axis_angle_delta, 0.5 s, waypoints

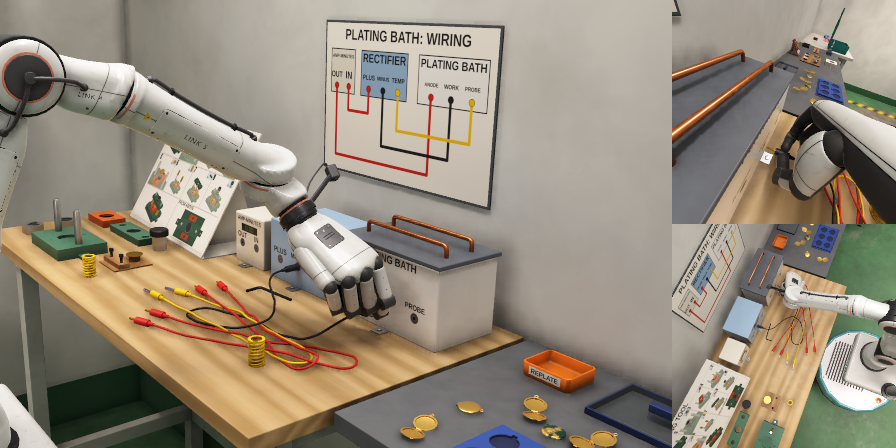R 675 -159 837, 35 1 -94, 1 -100 0, 0, tips 25 52 154, 26 79 156, 9 64 89, -14 62 79, -31 60 72. Base. Camera -134 -1063 1323, 61 75 -26, 78 -63 2

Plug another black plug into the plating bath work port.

position: 1.6 0.0 0.0; rotation: -0.08 -0.97 -0.21 0.2; thumb: 0.3 1.0 -0.4; index: 0.2 -0.9 -0.5; ring: 0.0 0.0 0.0; little: 0.1 0.0 0.0
base: 0.0 0.0 0.0
